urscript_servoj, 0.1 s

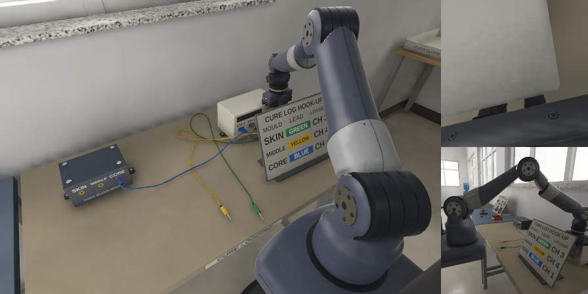R joints 27 65 54 -2 66 -25, 576 -267 57, -8 1 -100, -2 -100 -1, 19. Torso joints 532. Base. Camera -18 364 645, 64 -40 -66, -53 -85 -1
servoj([0.4661, 1.1388, 0.9338, -0.0308, 1.1449, -0.4348])
rq_move(211)
set_torso([0.532])
set_base([0.000, 0.000, 0.0000])

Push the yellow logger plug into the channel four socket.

servoj([0.4651, 1.1264, 0.9560, -0.0286, 1.1158, -0.4341])
rq_move(185)
set_base([0.000, 0.000, 0.0002])
